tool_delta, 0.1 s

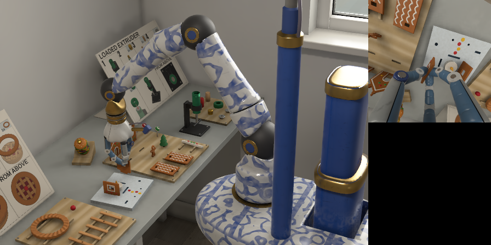R -232 1016 1644, 2 100 4, -58 5 -81, 2, tips 0 -12 147, 6 4 146, -7 4 145. Base. Camera 1085, -2 48 88, 100 4 0

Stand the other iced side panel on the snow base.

R508518498500500482498t500511494i495491496m503494497 B500500500
